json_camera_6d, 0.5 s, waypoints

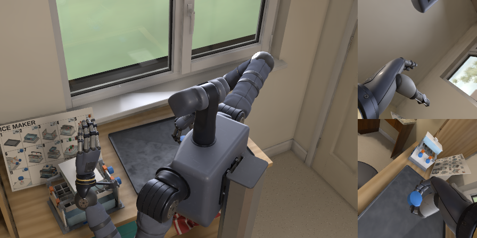R 23 92 2026, -5 78 63, -88 27 -40, 36, tips 15 21 124, 24 72 125, 6 71 124, -10 43 56, -22 42 51. L -302 38 1418, -35 -88 31, -52 46 72, 96, tips 15 12 123, 21 -106 124, 4 -106 125, -13 -107 122, -28 -104 102. Base. Camera 1532, 3 -77 -64
{"right": {"position": [0.023, 0.092, 2.026], "rotation": [0.476, 0.569, -0.671, -0.878, 0.268, -0.396], "gripper": 0.036, "thumb": [0.015, 0.021, 0.124], "index": [0.024, 0.072, 0.125], "middle": [0.006, 0.071, 0.124], "ring": [-0.010, 0.043, 0.056], "little": [-0.022, 0.042, 0.051]}, "left": {"position": [-0.302, 0.038, 1.418], "rotation": [0.783, -0.088, 0.616, -0.516, 0.460, 0.722], "gripper": 0.096, "thumb": [0.015, 0.012, 0.123], "index": [0.021, -0.106, 0.124], "middle": [0.004, -0.106, 0.125], "ring": [-0.013, -0.107, 0.122], "little": [-0.028, -0.104, 0.102]}, "base": [0.000, 0.000, 0.000]}

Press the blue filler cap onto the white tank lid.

{"right": {"position": [-0.050, 0.090, 1.963], "rotation": [0.652, 0.494, -0.575, -0.757, 0.386, -0.527], "gripper": 0.021, "thumb": [0.017, 0.039, 0.120], "index": [0.023, 0.062, 0.123], "middle": [0.006, 0.063, 0.122], "ring": [-0.010, 0.043, 0.056], "little": [-0.021, 0.041, 0.051]}, "left": {"position": [-0.301, 0.038, 1.418], "rotation": [0.786, -0.085, 0.613, -0.515, 0.458, 0.724], "gripper": 0.096, "thumb": [0.015, 0.012, 0.123], "index": [0.021, -0.106, 0.124], "middle": [0.004, -0.106, 0.125], "ring": [-0.013, -0.107, 0.122], "little": [-0.028, -0.104, 0.102]}, "base": [0.001, 0.000, 0.000]}
